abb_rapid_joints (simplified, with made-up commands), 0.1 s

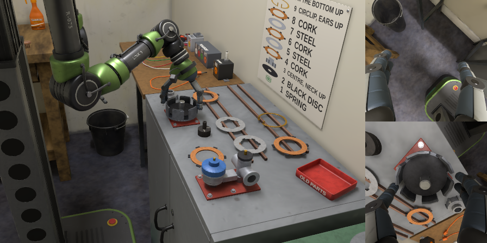R joints -33 -5 113 -36 -92 -117, 418 -72 957, -3 2 -100, -80 60 3, 112, tips 0 -65 145, 12 64 147, -12 64 147. L joints 102 -9 75 37 -93 9, 145 509 738, 33 33 -88, 63 -77 -5, 126, tips 0 75 145, 12 -74 147, -12 -74 147. Torso joints 747. Base. Camera 106 -1092 1500, 26 83 -50, 96 -29 2
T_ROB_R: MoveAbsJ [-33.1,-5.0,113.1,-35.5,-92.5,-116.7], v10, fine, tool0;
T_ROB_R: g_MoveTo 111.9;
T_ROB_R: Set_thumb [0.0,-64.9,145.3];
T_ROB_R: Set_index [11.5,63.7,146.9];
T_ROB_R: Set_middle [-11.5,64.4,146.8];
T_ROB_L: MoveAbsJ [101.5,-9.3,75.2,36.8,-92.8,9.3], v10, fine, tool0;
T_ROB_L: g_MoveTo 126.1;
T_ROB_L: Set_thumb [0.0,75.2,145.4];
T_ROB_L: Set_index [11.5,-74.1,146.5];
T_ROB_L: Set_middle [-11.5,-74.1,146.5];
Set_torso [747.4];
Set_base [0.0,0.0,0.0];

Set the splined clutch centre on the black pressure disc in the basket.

T_ROB_R: MoveAbsJ [-33.6,-6.8,118.5,-36.2,-93.0,-116.6], v300, fine, tool0;
T_ROB_R: g_MoveTo 93.3;
T_ROB_R: Set_thumb [0.0,-52.9,145.3];
T_ROB_R: Set_index [11.5,52.7,146.9];
T_ROB_R: Set_middle [-11.5,52.4,146.8];
Set_base [-0.1,-0.1,0.0];
